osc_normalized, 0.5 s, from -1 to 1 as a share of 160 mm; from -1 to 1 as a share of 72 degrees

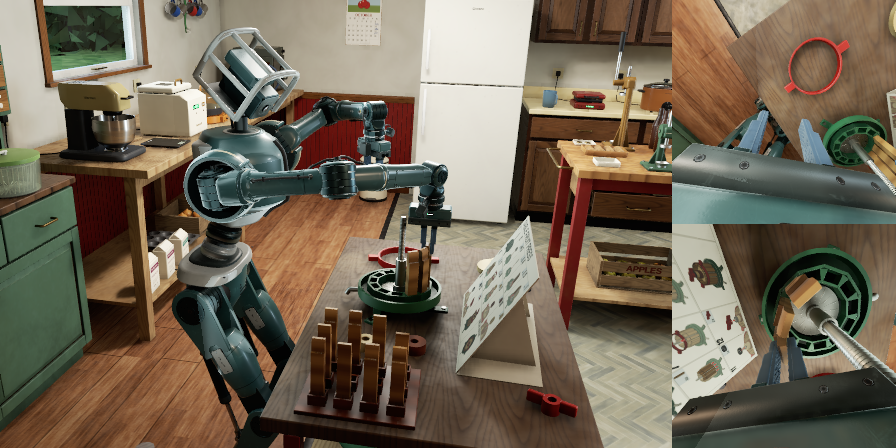R 561 -35 183, 0 1 -100, -100 -1 0, 11. L 360 289 282, 1 0 -100, 74 -68 1, 44. Base. Camera 616 -1592 799, -18 92 -34, 98 20 2

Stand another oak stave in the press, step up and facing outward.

[0.001, 0.002, -0.006, 0.002, -0.002, 0.001, 0.42, 0.000, 0.000, 0.000, 0.000, 0.000, 0.000, 0.20, 0.000, 0.000, 0.000]
